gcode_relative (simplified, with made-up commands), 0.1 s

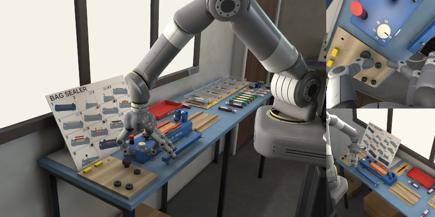R 555 95 54, 0 -1 -100, -96 -29 0, 31, tips 0 -29 158, 30 124 157, 0 26 161, -30 124 157. Base. Camera 195 1032 595, 27 -90 -34, -96 -29 3

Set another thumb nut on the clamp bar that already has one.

G91 G1 X-2.1 Y12.5 Z-7.3 A0.1 B0.0 C1.0 S31.5
